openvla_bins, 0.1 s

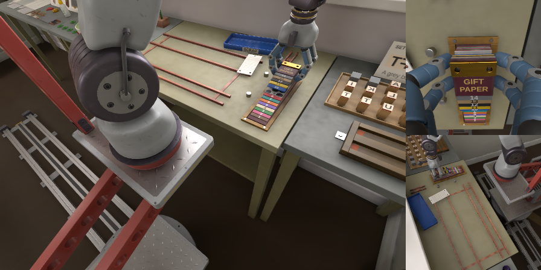R 266 -200 614, 11 61 78, 79 42 -44, 52, tips 19 -34 146, 18 34 146, -18 34 146, -18 -33 146. Base. Camera 1225, -11 -61 -78

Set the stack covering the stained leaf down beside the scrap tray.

128 127 126 128 128 128 74 128 128 128 128 128 128 128 128 128 128 128 128 128 128 128
